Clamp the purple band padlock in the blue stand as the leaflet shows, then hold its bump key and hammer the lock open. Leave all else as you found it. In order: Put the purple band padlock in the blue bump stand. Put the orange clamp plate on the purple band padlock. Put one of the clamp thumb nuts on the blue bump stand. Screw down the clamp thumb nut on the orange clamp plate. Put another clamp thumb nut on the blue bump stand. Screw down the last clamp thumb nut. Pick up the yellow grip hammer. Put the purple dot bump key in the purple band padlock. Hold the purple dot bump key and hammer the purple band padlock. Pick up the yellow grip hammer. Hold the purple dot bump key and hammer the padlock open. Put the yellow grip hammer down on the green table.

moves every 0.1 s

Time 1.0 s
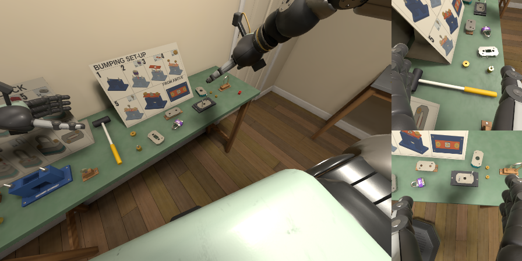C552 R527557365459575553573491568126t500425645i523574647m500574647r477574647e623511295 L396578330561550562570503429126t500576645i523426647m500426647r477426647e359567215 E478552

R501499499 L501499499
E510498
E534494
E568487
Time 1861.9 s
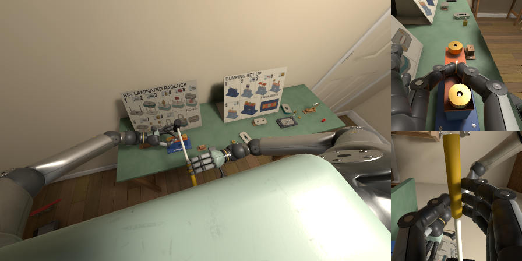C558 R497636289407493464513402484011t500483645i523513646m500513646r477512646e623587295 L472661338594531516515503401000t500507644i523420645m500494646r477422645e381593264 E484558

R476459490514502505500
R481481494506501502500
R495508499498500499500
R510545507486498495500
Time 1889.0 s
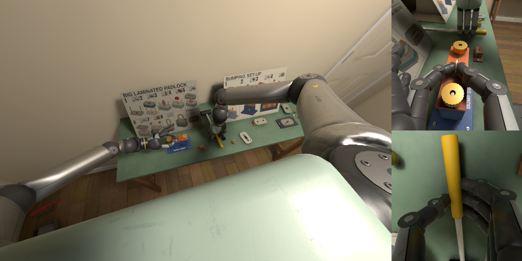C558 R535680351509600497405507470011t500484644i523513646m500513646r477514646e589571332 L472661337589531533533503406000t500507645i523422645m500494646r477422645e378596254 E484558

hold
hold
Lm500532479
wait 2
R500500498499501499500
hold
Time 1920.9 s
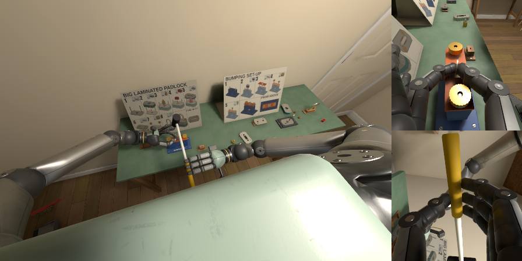C558 R493625288405493469515404476011t500484645i523514646m500513647r477513646e626583294 L472661338594530516515503401000t500507643i523417643m500494645r477422645e381593264 E484558

R487482497506501502500e498498506
R502536499488498496500
R513572506477496493500t500523489i500491496r500487495 L500502499
R517587511473495491500 L500503499
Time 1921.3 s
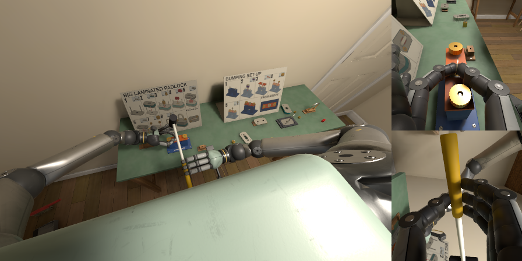C558 R493634289405493468512402486011t500484645i523513646m500513647r477514646e623588296 L472661338594530515515503401000t500507643i523417643m500494645r477422645e382593264 E484558

R518591513471495490500 L500504499
R515554509482497494500i500489495r500490496
R509483499506501501500i500493497r500484494 L500504499
R505427491523504506500i500497499r500479492 L500504499
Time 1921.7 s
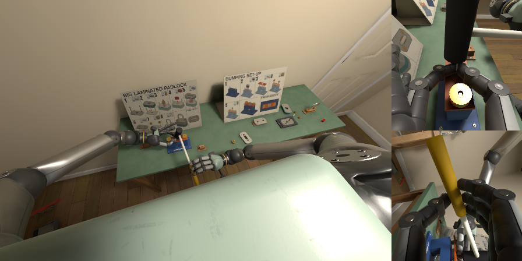C558 R499653292406492466506400506012t500484645i523511645m500513647r477516647e618595295 L472661338594530515515503401000t500508643i523417643m500495645r477422645e382593264 E484558

R502421489524504507500i500493498r500485494
R492474495508502502500i500487495r500492497e505489503
R484525501492499498500
R487528503491498498500i500489496r500489496
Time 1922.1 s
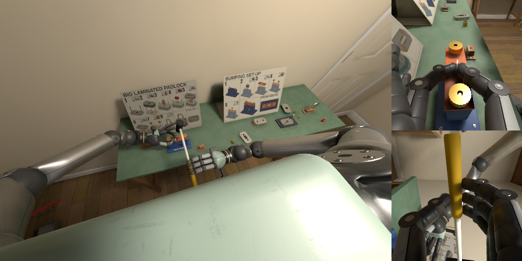C558 R496640290406494468509401492011t500484645i523514646m500513647r477513646e622589296 L472661338594530516515503401000t500508643i523417643m500494645r477422645e382594265 E484558

R495510501 L499504499
hold
hold
hold
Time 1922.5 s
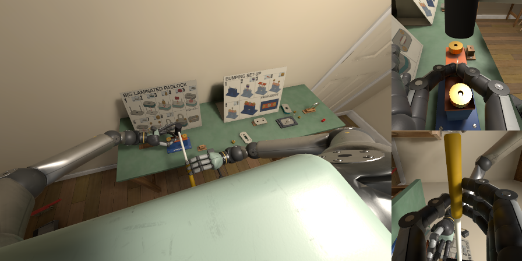C558 R495643290406494467508400496011t500484645i523514646m500513647r477513646e620591296 L472661338594530515515503401000t500508643i523417643m500495645r477422645e382594264 E484558

L500504499500501501500
L500502500500507501500
L500501501499512501500
L500500501499509501500
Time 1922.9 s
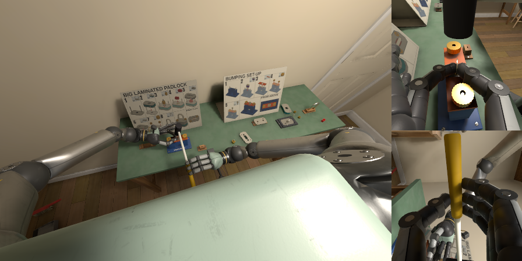C558 R495643290406494467508400496011t500484645i523514646m500513647r477513646e620591296 L472661338595530506506503400000t500508643i523417643m500495645r477422645e385591270 E484558

hold
Li500501500m500529482
hold
L499501499500499500500i500502501
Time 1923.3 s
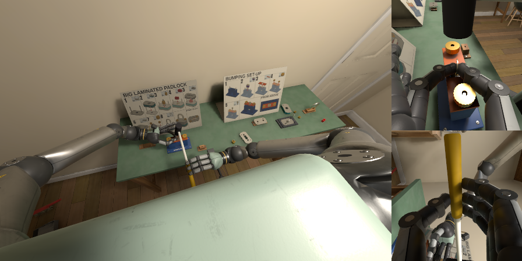C558 R495643290406494467508400495011t500484645i523514646m500513647r477513646e620591296 L472661338595531504503503400000t500508643i523418644m500495645r477422645e385591272 E484558

L500501497500492500500i500503501
L500501496500484500500
L500501494500479500500e483514459
L500502494500479500500
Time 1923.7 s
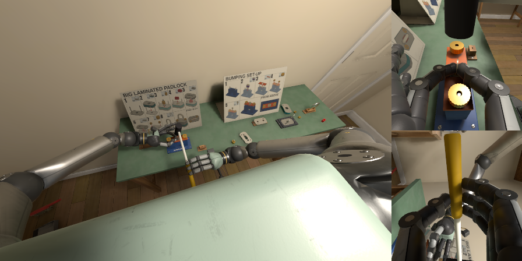C558 R495643290406494467508400496011t500484645i523514646m500513647r477513646e620591296 L472661337593530523523503403000t500508643i523421645m500495645r477422645e380595259 E484558

L500503496500485500500
L500504497500492500500
L500503498500498500500
L499501498499502500500
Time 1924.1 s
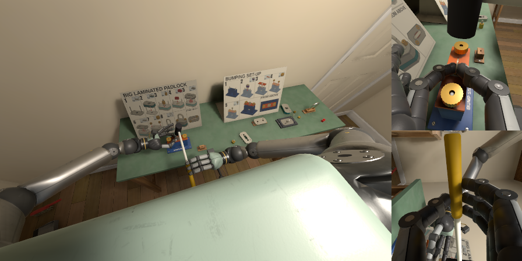C558 R495643290406494467508400496011t500484645i523514646m500513647r477513646e620591296 L472661337589530535536504407000t500507643i523422645m500494645r477422645e378597253 E484558

hold
L499501498500501500500
L499501498
hold
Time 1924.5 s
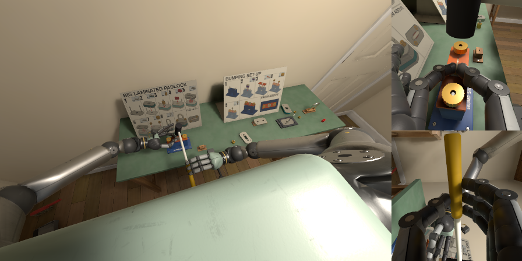C558 R495643290406494467508400496011t500484645i523514646m500513647r477513646e620591296 L472661337590530533534503406000t500507643i523422645m500494645r477422645e378597253 E484558

hold
Rr500491497 L500500498
L500499498
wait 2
Lt500490495m500516492
Lt500501500m500501500
Lm500499500
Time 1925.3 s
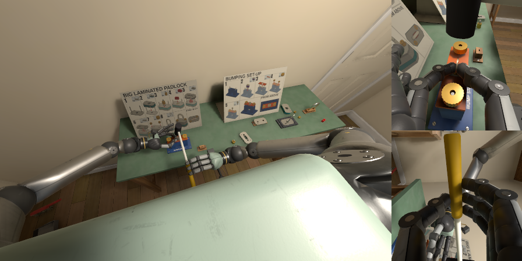C558 R495643290406494467508400496011t500484645i523514646m500513647r477513646e620591296 L472661337589530533534503406000t500509644i523422645m500493646r477422645e378597253 E484558

hold
Lt500500499m500500499
Lt500501500m500500499
Lt500504500m500497499
Lt500504500
Lt500503500
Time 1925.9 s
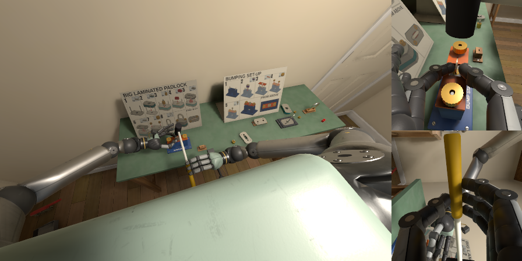C558 R495643290406494467508400496011t500484645i523514646m500513647r477513646e620591296 L472661337589530533534503406005t500512643i523422645m500489645r477422645e378597253 E484558

Lt500502501i500490495m500497501r500490495
Lt500502501i500486492r500486492
Lt500502501i500486492m500498501r500486492
Lt500502501i500487491r500487491
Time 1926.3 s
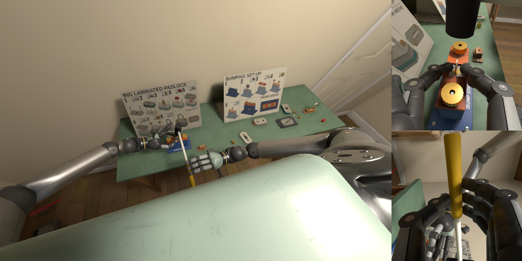C558 R495643290406494467508400496011t500484645i523514646m500513647r477513646e620591296 L472661337589530533534503406009t500514644i523407637m500487646r477408638e378597253 E484558

Li500489492r500489491
Li500492494m500499500r500492493
Lt500501500
Lr500497498
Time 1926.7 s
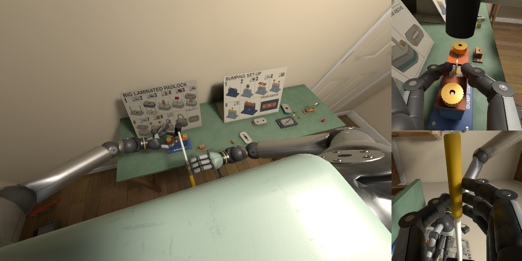C558 R495643290406494467508400496011t500484645i523514646m500513647r477513646e620591296 L472661337589530533534503406011t500515645i523398630m500486646r477399630e378597253 E484558

L499500499501500498500i500499499
L497500499501500495500
L497501498501500495500
L498500498501500497500
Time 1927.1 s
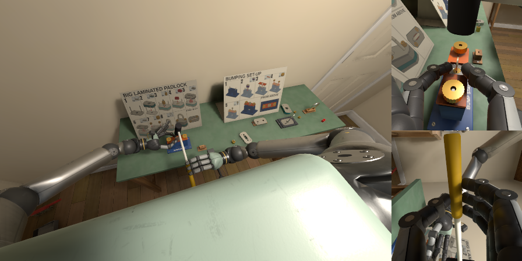C558 R495643290406494467508400496011t500484645i523514646m500513647r477513646e620591296 L471661337591525533534502406012t500516645i523399630m500486646r477397629e379598252 E484558

Li500498498
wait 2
L500500499
L500501499
hold
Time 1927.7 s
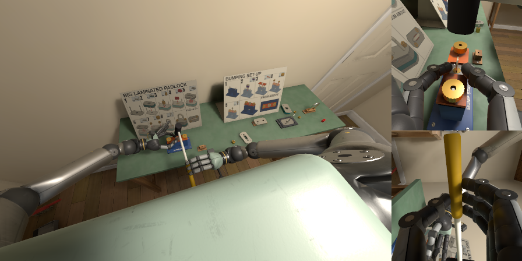C558 R495643290406494467508400496011t500484645i523514646m500513647r477513646e620591296 L471661337591524533534502406012t500516645i523399631m500486646r477397629e379599252 E484558

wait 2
Lt500497500i500498498m500503500
Lt500496500m500504500
Lt500496500m500504500
Lt500495500i500498498m500504500
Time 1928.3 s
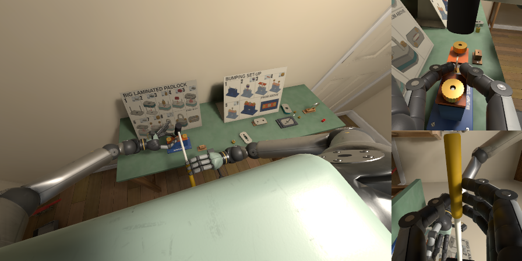C558 R495643290406494467508400496011t500484645i523514646m500513647r477513646e620591296 L471662337591524533534502406005t500512645i523399631m500490646r477397629e379599252 E484558

Lt500495500m500504500
Lt500495500m500504500
Lt500495500m500502500
Lt500498499i500498498m500504498
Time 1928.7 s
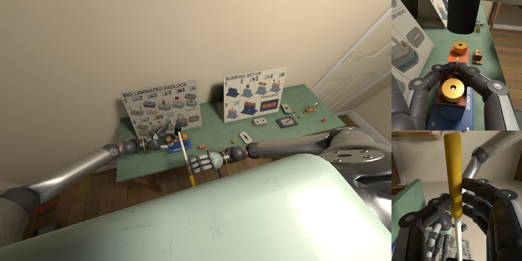C558 R495643290406494467508400496011t500484645i523514646m500513647r477513646e620591296 L471662337591524533534502406000t500508645i523400632m500492647r477397629e379599252 E484558

Lt500496497i500501501m500509495r500504503
Lt500497498i500504503m500507497r500506505
Lt500495498i500505504m500508497r500506505
L499499499i500504503r500506505
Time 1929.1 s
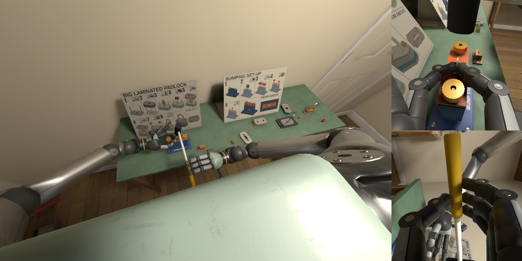C558 R495643290406494467508400496011t500484645i523514646m500513647r477513646e620591296 L471662337591524533534502406000t500508645i523404635m500493646r477403634e379599252 E484558

Li500505504r500506505
hold
Lr500502501
Li500501500
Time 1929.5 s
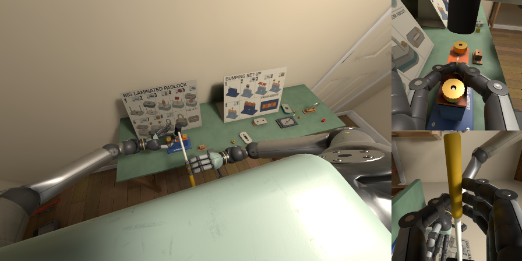C558 R495643290406494467508400496011t500484645i523514646m500513647r477513646e620591296 L471662337591524533534502406000t500508645i523408638m500493646r477409639e379599252 E484558

hold
hold
hold
hold
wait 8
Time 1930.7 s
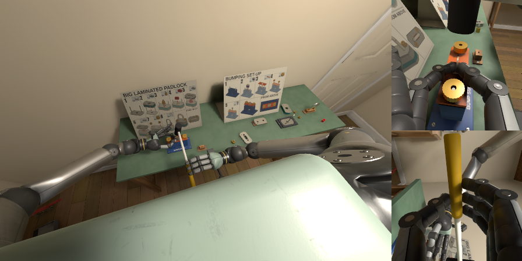C558 R495643290406494467508400496011t500484645i523514646m500513647r477513646e620591296 L471662337591524533534502406000t500509645i523413641m500493646r477413641e379599252 E484558

R503505501501497500500
R506510502501495500500
R505510502500496499500
R502508501499498499500
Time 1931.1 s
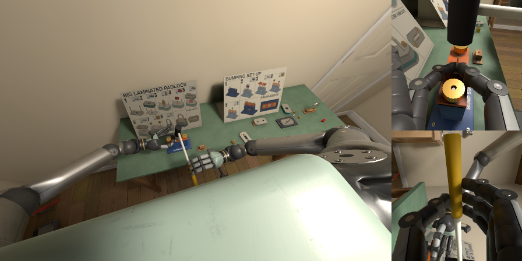C558 R497647291408494462508400497011t500484645i523514646m500513647r477513646e619592297 L471662337591524533534502406000t500509645i523413641m500493646r477413641e379599252 E484558

R500507499 L499499498
R500505499499500500500
hold
R500500499 Lt500494497m500509496r500496497
